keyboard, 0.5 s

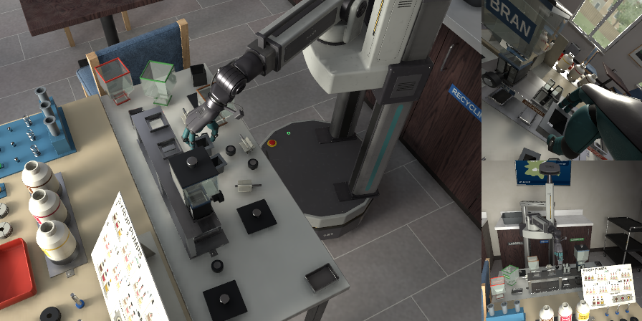R -127 1091 890, 0 100 -1, -91 0 -41, 52, tips 15 15 122, 24 83 123, 6 82 123, -8 29 64, -17 31 56. Base. Camera 1322, -1 80 60, 100 1 0

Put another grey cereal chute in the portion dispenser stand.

> a102 f11 w42 q3 x15 thumb 1 2 0 index -1 -2 0 middle -1 -2 -1
